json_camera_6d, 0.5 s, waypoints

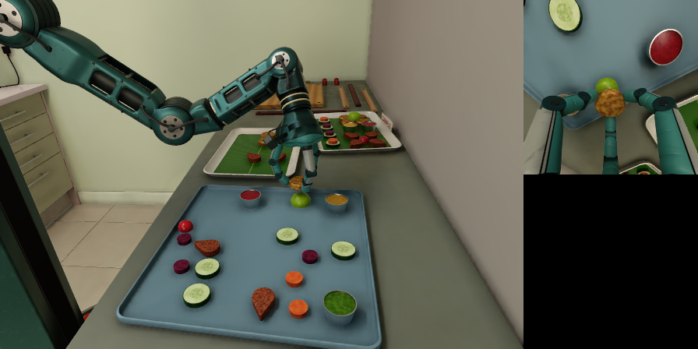R 84 11 772, 6 89 46, -30 -42 86, 45, tips 0 -31 153, 26 15 153, -27 15 153. Base. Camera 427, -6 -89 -46
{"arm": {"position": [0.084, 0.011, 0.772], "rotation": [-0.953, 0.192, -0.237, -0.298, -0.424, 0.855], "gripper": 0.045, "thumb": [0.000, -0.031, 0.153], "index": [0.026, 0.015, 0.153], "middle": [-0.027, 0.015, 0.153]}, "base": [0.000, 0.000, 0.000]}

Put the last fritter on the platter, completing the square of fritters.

{"arm": {"position": [0.077, -0.048, 0.873], "rotation": [-0.728, 0.355, -0.587, -0.683, -0.297, 0.667], "gripper": 0.028, "thumb": [0.000, -0.025, 0.150], "index": [0.019, 0.011, 0.150], "middle": [-0.019, 0.011, 0.150]}, "base": [0.000, 0.000, 0.000]}
